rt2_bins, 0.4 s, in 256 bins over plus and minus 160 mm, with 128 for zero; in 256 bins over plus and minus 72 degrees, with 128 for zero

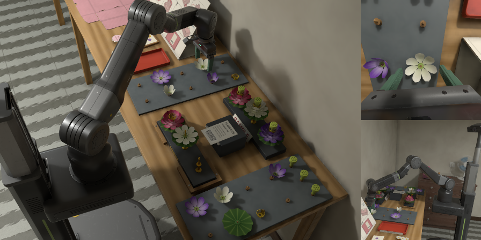R 638 394 847, 0 0 -100, -18 98 0, 89. Base. Camera 65 -868 2060, 23 61 -76, 94 -34 0

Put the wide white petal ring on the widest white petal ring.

0 128 128 125 128 128 128 48 128 128 128
